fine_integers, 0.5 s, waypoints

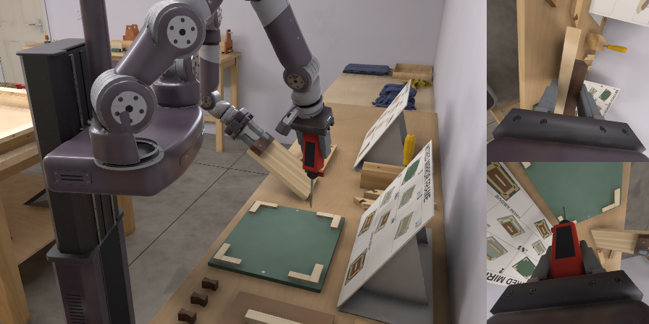R 430 79 267, 21 35 -91, -86 51 0, 46. L 273 432 147, 79 -19 -58, 56 -12 82, 38. Base. Camera 361 -927 659, -10 91 -39, 99 11 0
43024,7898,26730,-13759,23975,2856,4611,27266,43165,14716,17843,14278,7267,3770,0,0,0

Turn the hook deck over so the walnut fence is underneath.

42965,7807,26856,-13756,23962,2866,3598,29906,42316,24657,17676,19066,3805,22,1,4,0
